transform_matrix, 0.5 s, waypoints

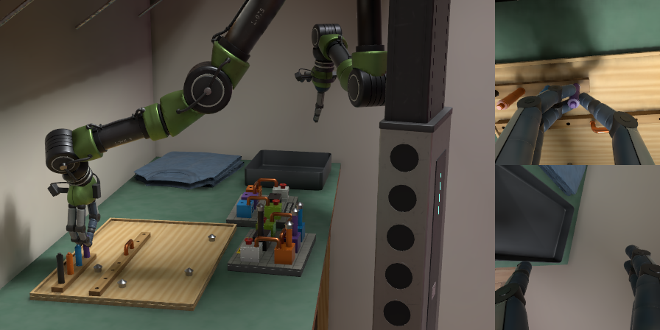R 320 -511 1095, 48 -57 -67, 43 -51 74, 126, tips 0 -75 146, 12 74 147, -12 74 147. L 555 375 886, -1 0 -100, 9 -100 0, 2, tips 0 9 145, 12 -11 146, -12 -10 147. Base. Camera -454 1718 1481, 39 -88 -25, -91 -41 0
right matrix: 0.765 0.430 0.480 0.320 0.645 -0.512 -0.567 -0.511 0.002 0.743 -0.669 1.095; gripper: 0.126; thumb: 0.000 -0.075 0.146; index: 0.012 0.074 0.147; middle: -0.012 0.074 0.147
left matrix: 0.996 0.086 -0.011 0.555 0.086 -0.996 -0.001 0.375 -0.011 0.001 -1.000 0.886; gripper: 0.002; thumb: 0.000 0.009 0.145; index: 0.012 -0.011 0.146; middle: -0.012 -0.010 0.147
base: 0.000 0.000 0.000

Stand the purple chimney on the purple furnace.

right matrix: 0.765 0.430 0.480 0.320 0.644 -0.512 -0.568 -0.511 0.002 0.744 -0.668 1.095
left matrix: 0.997 0.083 -0.001 0.545 0.083 -0.997 0.002 0.348 0.000 -0.002 -1.000 0.939; gripper: 0.000; thumb: 0.000 0.001 0.141; index: 0.012 -0.004 0.143; middle: -0.012 -0.004 0.144
base: 0.001 0.000 0.000
